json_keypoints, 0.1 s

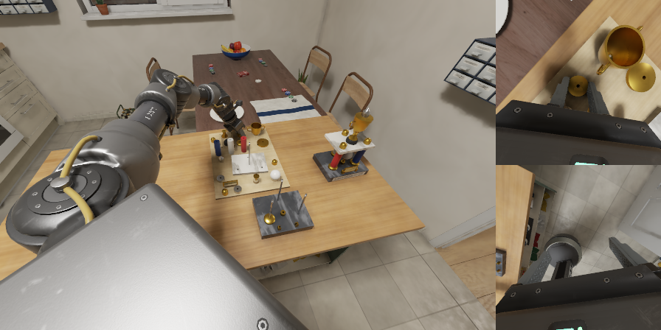R 527 -352 265, 0 0 -100, 0 -100 0, 110. L 669 582 24, 43 -6 -90, -13 -99 0, 35. Base. Head 41 48. Camera 110 52 632, 51 44 -74, 65 -76 0
{"right": {"points": [527.4, -351.9, 384.9, 527.3, -286.8, 264.9, 527.3, -416.8, 264.9]}, "left": {"points": [616.4, 589.5, 132.0, 664.9, 555.3, 24.2, 672.3, 609.4, 24.2]}, "base": [0.0, 0.0, 0.000], "head": [0.711, 0.834]}

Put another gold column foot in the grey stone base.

{"right": {"points": [527.4, -352.0, 384.8, 527.4, -287.0, 264.9, 527.4, -417.0, 264.8]}, "left": {"points": [616.5, 589.5, 139.7, 665.5, 558.3, 31.9, 672.0, 606.6, 31.9]}}
